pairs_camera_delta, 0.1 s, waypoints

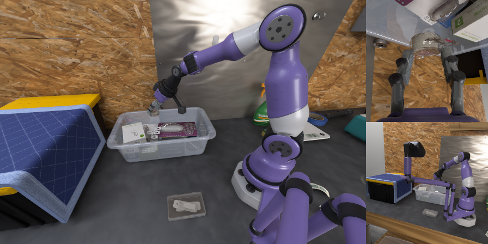R -122 -56 545, -54 49 68, -50 47 -73, 38. Camera 424, 0 -82 -57

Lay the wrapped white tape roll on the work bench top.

position x=+0 y=-1 z=-2 rotation rx=+0.0 ry=-0.3 rz=-0.2 grip=-9
